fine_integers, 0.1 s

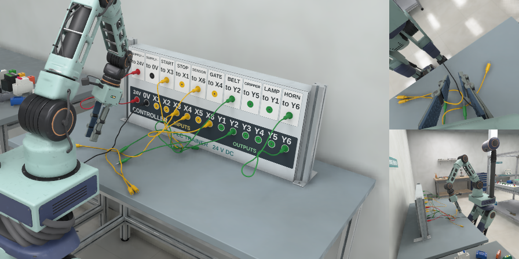R 358 163 110, -34 15 -93, 40 92 0, 28. Base. Camera -715 -863 796, 79 46 -41, 52 -85 6
35756,16301,10965,-5678,-27061,-1155,2800,0,0,0

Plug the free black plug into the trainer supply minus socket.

33900,16166,10434,-3293,-27399,-698,2800,2,-3,-1
